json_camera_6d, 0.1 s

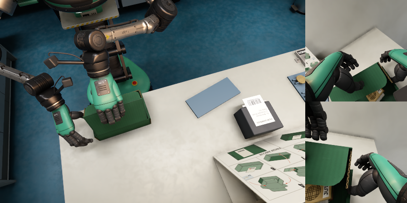R -231 104 646, 50 36 79, 8 89 -45, 63, tips 17 8 124, 21 86 125, 4 85 126, -13 86 121, -28 89 109. L -148 32 561, -7 45 89, -32 -86 41, 44, tips 15 -17 125, 21 -76 125, 4 -76 126, -13 -76 122, -28 -78 109. Base. Camera 1565, -2 -40 -92
{"right": {"position": [-0.231, 0.104, 0.646], "rotation": [0.863, -0.291, -0.413, 0.082, 0.887, -0.454], "gripper": 0.063, "thumb": [0.017, 0.008, 0.124], "index": [0.021, 0.086, 0.125], "middle": [0.004, 0.085, 0.126], "ring": [-0.013, 0.086, 0.121], "little": [-0.028, 0.089, 0.109]}, "left": {"position": [-0.148, 0.032, 0.561], "rotation": [-0.945, 0.256, -0.202, -0.318, -0.857, 0.406], "gripper": 0.044, "thumb": [0.015, -0.017, 0.125], "index": [0.021, -0.076, 0.125], "middle": [0.004, -0.076, 0.126], "ring": [-0.013, -0.076, 0.122], "little": [-0.028, -0.078, 0.109]}, "base": [0.000, 0.000, 0.000]}

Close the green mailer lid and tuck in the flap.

{"right": {"position": [-0.231, 0.112, 0.662], "rotation": [0.871, -0.290, -0.398, 0.081, 0.881, -0.465], "gripper": 0.066, "thumb": [0.005, 0.004, 0.123], "index": [0.021, 0.086, 0.125], "middle": [0.004, 0.086, 0.126], "ring": [-0.013, 0.086, 0.121], "little": [-0.028, 0.088, 0.109]}, "left": {"position": [-0.152, 0.025, 0.585], "rotation": [-0.948, 0.251, -0.195, -0.315, -0.825, 0.469], "gripper": 0.043, "thumb": [0.015, -0.018, 0.124], "index": [0.021, -0.076, 0.125], "middle": [0.004, -0.076, 0.126], "ring": [-0.013, -0.076, 0.122], "little": [-0.028, -0.078, 0.109]}, "base": [0.000, 0.000, 0.000]}
